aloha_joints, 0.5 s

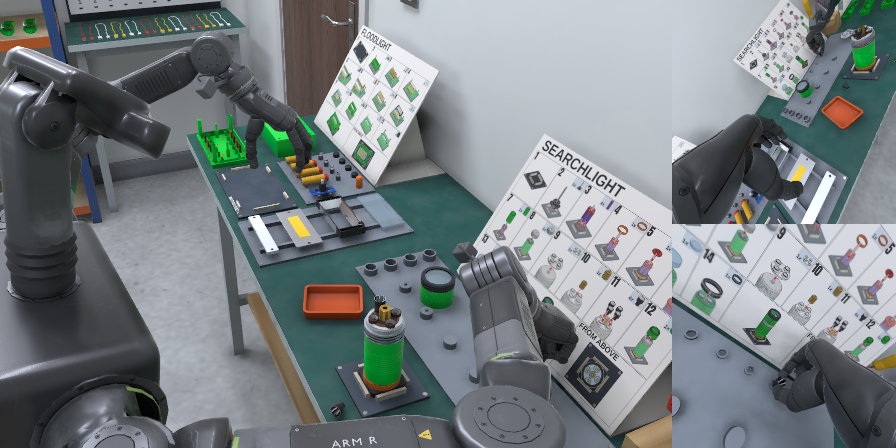R joints 102 30 -96 82 -123 69 -110, 664 -150 836, 1 0 -100, 98 -18 1, 4, tips 16 34 124, 16 60 125, 6 45 64, -10 42 57, -22 42 52. L joints 111 74 -76 98 105 -78 -13, 493 349 1006, 0 0 -100, -76 64 0, 68, tips 15 -5 125, 21 -89 126, 4 -88 125, -12 -89 122, -28 -91 109. Torso joints 180. Base. Camera 33 -611 1533, 44 72 -53, 85 -52 0
[1.937, 1.286, -1.327, 1.716, 1.841, -1.358, -0.222, 0.71, 0.015, -0.005, 0.125, 0.021, -0.089, 0.126, 0.004, -0.088, 0.125, -0.012, -0.089, 0.122, -0.028, -0.091, 0.109, 1.772, 0.523, -1.682, 1.424, -2.140, 1.205, -1.921, 0.04, 0.016, 0.034, 0.124, 0.016, 0.060, 0.125, 0.006, 0.045, 0.064, -0.010, 0.042, 0.057, -0.022, 0.042, 0.052, 0.180, 0.000, 0.000, 0.000]

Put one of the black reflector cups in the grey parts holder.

[1.937, 1.286, -1.327, 1.716, 1.841, -1.358, -0.222, 0.71, 0.015, -0.005, 0.125, 0.021, -0.089, 0.126, 0.004, -0.088, 0.125, -0.012, -0.089, 0.122, -0.028, -0.091, 0.109, 1.759, 0.520, -1.688, 1.419, -2.151, 1.193, -1.915, 0.00, 0.017, 0.045, 0.121, 0.018, 0.048, 0.121, 0.006, 0.045, 0.063, -0.011, 0.043, 0.056, -0.022, 0.042, 0.051, 0.180, 0.000, 0.000, 0.000]
